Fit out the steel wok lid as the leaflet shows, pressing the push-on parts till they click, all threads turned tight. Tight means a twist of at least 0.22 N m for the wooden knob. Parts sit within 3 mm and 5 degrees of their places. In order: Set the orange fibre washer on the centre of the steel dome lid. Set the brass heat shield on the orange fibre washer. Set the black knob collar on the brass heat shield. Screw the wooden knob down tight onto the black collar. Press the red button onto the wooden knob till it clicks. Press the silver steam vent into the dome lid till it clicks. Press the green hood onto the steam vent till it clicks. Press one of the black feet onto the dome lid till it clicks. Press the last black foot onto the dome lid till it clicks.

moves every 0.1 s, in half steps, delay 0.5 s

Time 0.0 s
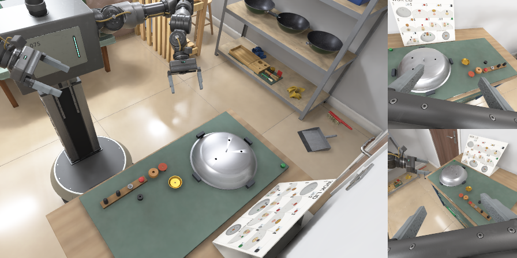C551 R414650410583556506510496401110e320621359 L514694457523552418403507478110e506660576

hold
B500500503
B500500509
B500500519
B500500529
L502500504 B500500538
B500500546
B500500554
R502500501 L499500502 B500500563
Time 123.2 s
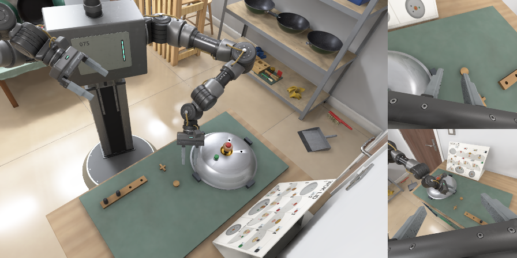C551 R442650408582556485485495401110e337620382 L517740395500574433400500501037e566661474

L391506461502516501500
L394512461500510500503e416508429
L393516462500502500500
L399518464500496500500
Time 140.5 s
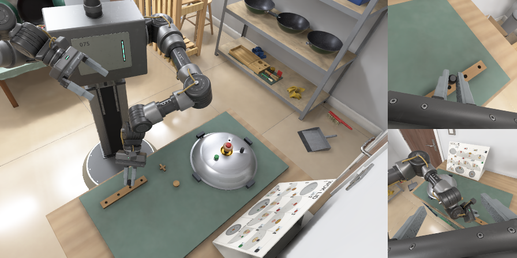C551 R442650408582556485485496401110e337620382 L463746374497576435400500504016e522670431

L602496564501474498500e528438522
L601500566501474498500e531452529
L604500565501474498500e540472534
L604502565503474500500e550484544
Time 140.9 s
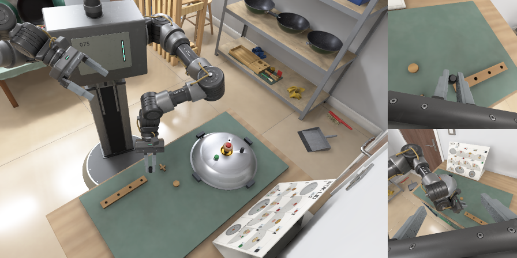C551 R442650408582556485485496401110e337620382 L483741387508575435401499487016e533665437

L605502567503474500500
L602502567500474500500
L601500566500474500500
L601500566500474500500
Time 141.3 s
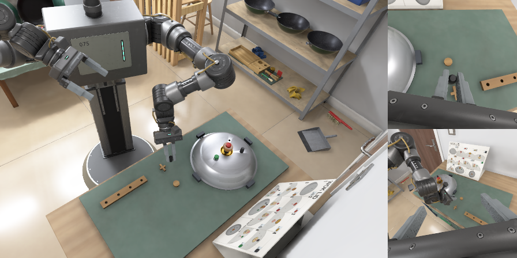C551 R442650408582556485485496401110e337620382 L504740401520575437405500470016e541654442

L599500565501474498500
L601502566501474498500e559504599
L599502565500476500500e563508618
L596504565500476500500e558522631
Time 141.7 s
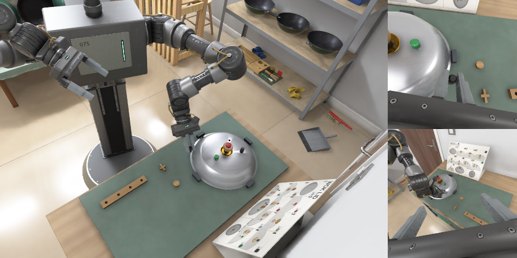C551 R442650408582556485485496401110e337620382 L524741414530576442412500453016e552652453

L587504560498478499500e544524623
L572504551498482499500e530516602
L550502534500488500500
L531500519500492500500
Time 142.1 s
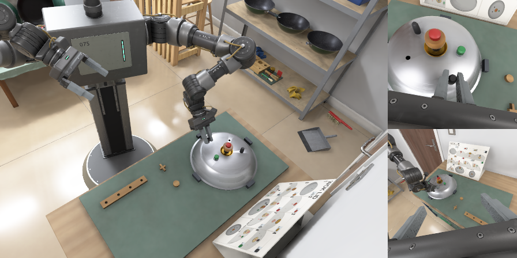C551 R442650408582556485485496401110e337620382 L545741428540576449422500438016e565652472

L514500508
hold
hold
hold
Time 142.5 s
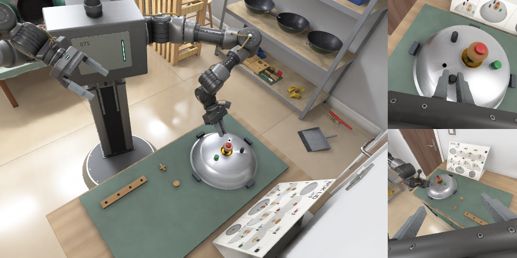C551 R442650408582556485485495401110e337620382 L561742439548575455431500427016e574656496

L506502492
L515502484
L524502478
L524504478
L519506482
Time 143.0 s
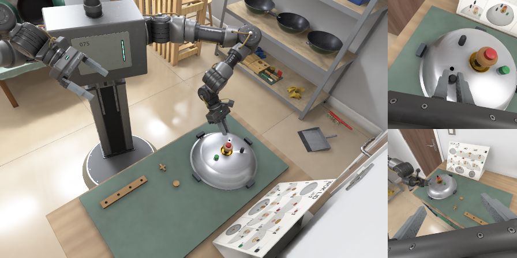C551 R442650408582556485485496401110e337620382 L564742441549575456433500426016e575657503

L513506487
L506510495
L501512498
L500516500
